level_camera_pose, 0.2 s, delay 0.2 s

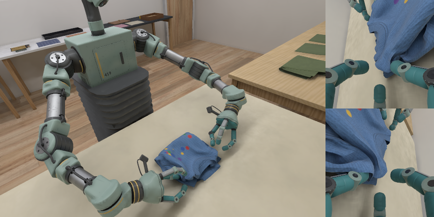R 17 552 342, 83 36 42, 55 -47 -69, 36, tips 0 -26 147, 22 13 146, -22 13 147. L 180 552 489, -49 36 -79, -64 47 61, 36, tips 0 26 147, 22 -13 146, -23 -13 146. Base. Camera 601, -5 59 80, 100 8 0
R504638335583536542555453431036t500500500i500500500m500500500 L545638372451536421436547561036t500500500i500500500m500500500 B500500500

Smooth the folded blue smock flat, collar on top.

R498634331580544541560453435036m499501499 L550634378452544424440547565036i501499500
